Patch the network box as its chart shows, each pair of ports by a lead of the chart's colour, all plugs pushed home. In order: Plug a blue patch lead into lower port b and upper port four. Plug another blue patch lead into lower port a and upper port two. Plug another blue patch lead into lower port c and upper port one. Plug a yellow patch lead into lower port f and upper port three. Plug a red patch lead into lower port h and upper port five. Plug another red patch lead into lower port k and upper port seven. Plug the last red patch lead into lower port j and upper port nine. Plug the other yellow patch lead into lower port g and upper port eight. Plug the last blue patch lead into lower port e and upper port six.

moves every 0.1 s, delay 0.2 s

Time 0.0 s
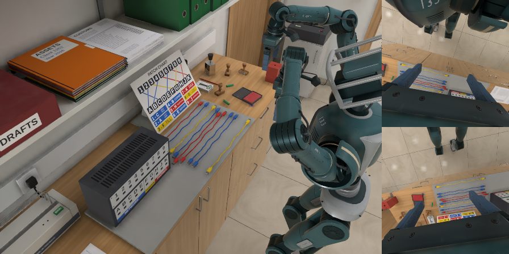C541 R578675552499600500449500414110e649639570 L578684483500600500450500414110e561648411

hold
R500503500 L500503500
R500510500e500509500 L500510500e500509500
R500517500e500518500 L500517500e500518500
R500519500e500521499 L500519500e501521500
R500516500e500518499 L500516500e501517501
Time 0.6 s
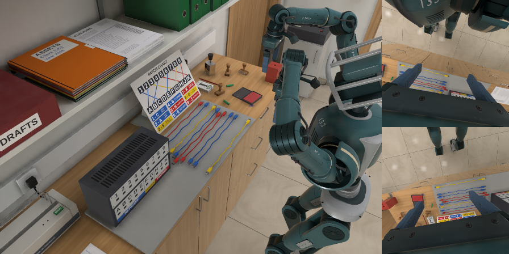C541 R578679552500600500449500414110e649640570 L578687483500600500450500414110e561650411

R500508500e500510499 L500508500e500509500
hold
hold
hold
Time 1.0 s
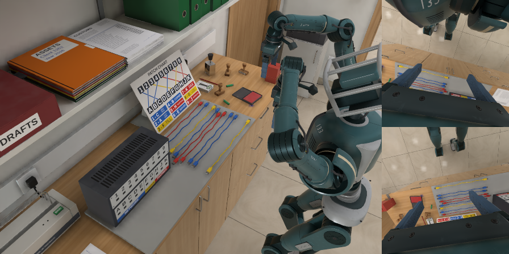C541 R578684552499600500449500414110e649648569 L578692483500600500450500414110e561657411

hold
R500501500
R499503500500501499500
R498509500500504498500e494505506
R495516500501508498500e489511512
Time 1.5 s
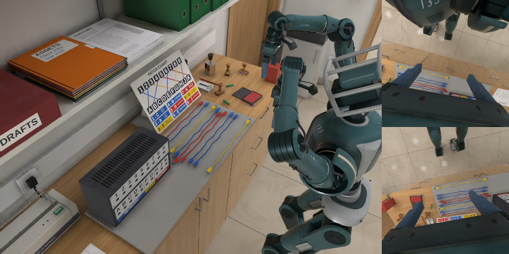C541 R578684552500600500449500414110e649648569 L578692483500600500450500414110e561657411

R493522501502511497500e485515515
R492527501502514496500e481520518
R492530500502516497500e479524520
R491532500502519499500e479529522
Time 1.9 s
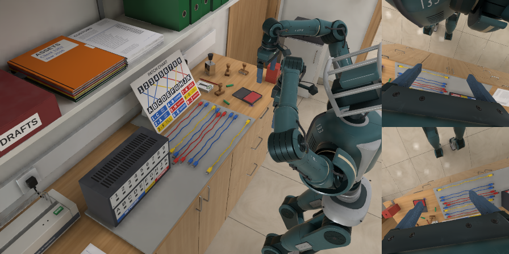C541 R576692552504600502438504422110e644652574 L578692483500600500450500414110e561657411

R490533500502521500500e479533522
R490533501501522501500e481535521
R491530501501523502500e484536520
R492527501500523503500e487535518
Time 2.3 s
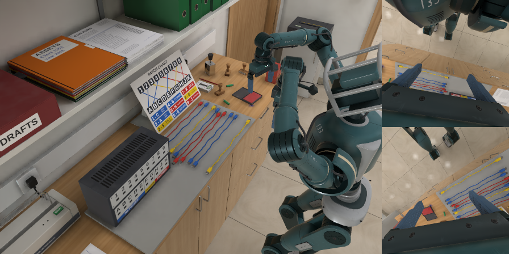C541 R572706552506600503418507444110e635664583 L578693483500600500450500414110e561657411

R493523501499521504500e490533515
R494518502499518503500e494528512
R495514502499515503500e495522508
R497510502499511502500e497516506
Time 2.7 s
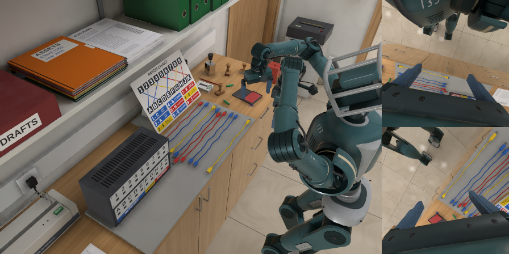C541 R568718553502600501404503474110e629679591 L578693483500600500450500414110e561657411

R499505501500506501500e498509503
R499502500
R500501499500500500500
hold
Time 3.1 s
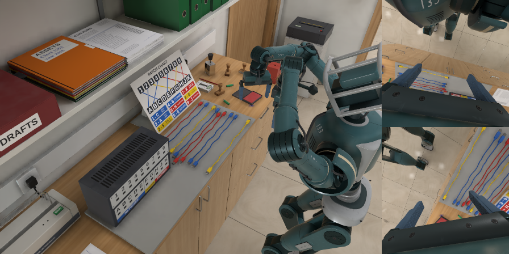C541 R567721554500600500401500488110e628687593 L578692483500600500450500414110e561657411

R500500500
hold
L497501501500497500500
L489502501501491500500
L480503502502484499500e490510497
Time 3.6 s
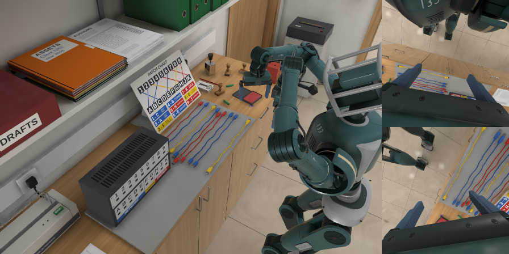C541 R567721553500600500401500488110e627687593 L578693483500600500450500414110e561657411

L470505502503476498500e485515497
L460508502503469498500e484519495
L453512499503463498500e484521493
L448517496502457498500e483524492
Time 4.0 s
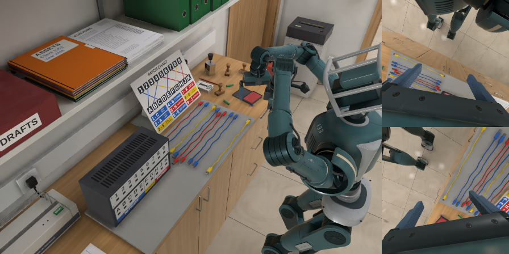C541 R567721553500600500401500488110e627687593 L569694484501600503472503404110e557661410

L445521491501454498500e483527491
L444526487500452498500e485528490
L446529483498453498500e488526490
L450531479497455498500e490525490
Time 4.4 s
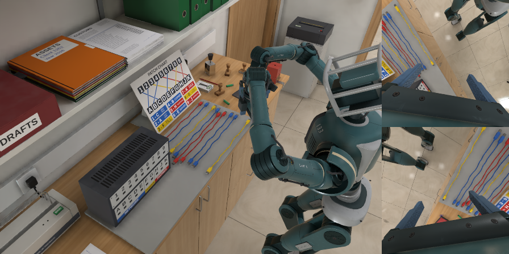C541 R567721553500600500401500488110e627687593 L547701482501600507534506406110e550671407

L457531477496459499500e493523490
L466528478496465500500e495519491
L475522481497473500500e497515492
L483515486497482500500e498510495
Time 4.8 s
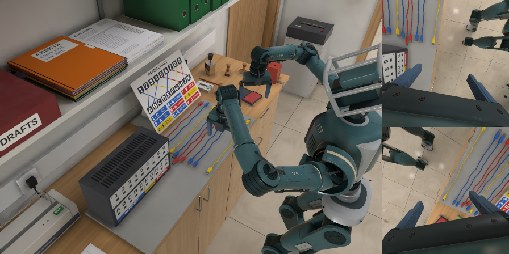C541 R567721553500600500401500488110e627687593 L525714473501600504586501449110e545682402

L491508492498490501500
L497503498
L500500500500500500500
hold
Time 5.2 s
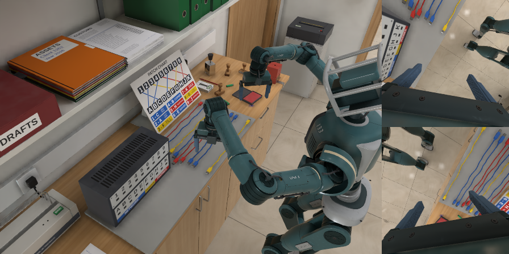C541 R567721553500600500401500488110e627687593 L516721467500600500597500477110e544687400

hold
R501501502499509500460e506493500 L501501503501495500460
R502502504497519500460 L502502507503488500460
R503502507495529501460e514497507 L503502510505481500460
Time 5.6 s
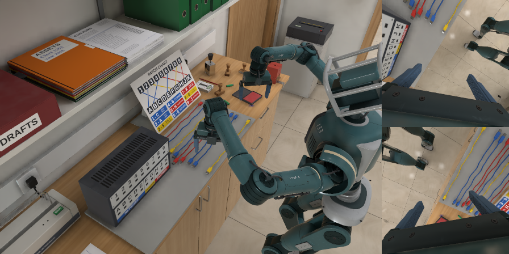C541 R567721553500600500401500488110e627687593 L516721467500600500597500478110e544687400

R503503509493537501460e517499510 L504503512507475500460
R504503509493540502460e520500511 L504503514507473501460
R504503509494541503460e522501511 L504503514507473501460
R504503509494541505460 L504503514507472502460
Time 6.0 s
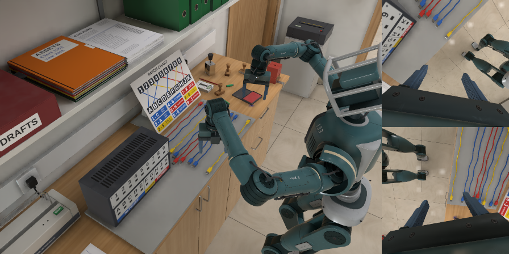C541 R568722556498600493405500530078e633685596 L517722471499600507600500505079e545688399

R504503509495541506464 L504503514507472503464
R504502510496542506500 L504503514507473504500
R503502510496543506500 L504503514506472505500
R503503509498542507500 L504502514505472505500e501492504
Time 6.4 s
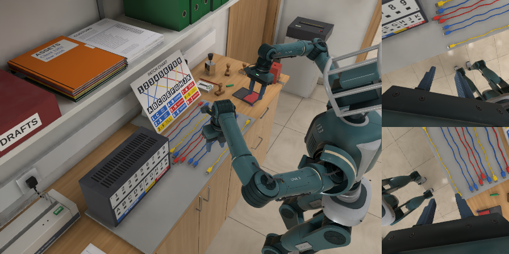C541 R570724560485598489440499580042e643686601 L519724477491598516589500546043e545688398

R504503509499541507500 L504502514505472505500e501489508
R504502509500541507500 L504502513505472506500e500488511
R504502510502542507500 L504502514504472507500
R504502510503543507500 L504502515503472507500
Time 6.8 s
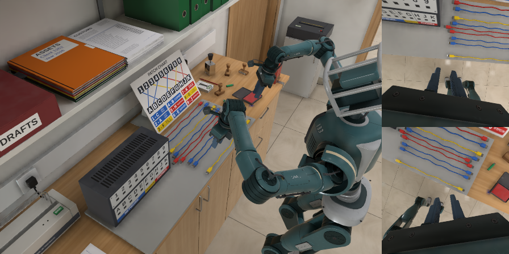C541 R571725565470596500501500600024e651685603 L521725484476596518561501579025e546685400

R504502509504542507500 L504502514502472507500
R503502509505542506500 L504502514502472507500
R503502509505542505500e481480483 L504501514501473507500
R504502509506541504500e478479480 L504501514500473507500
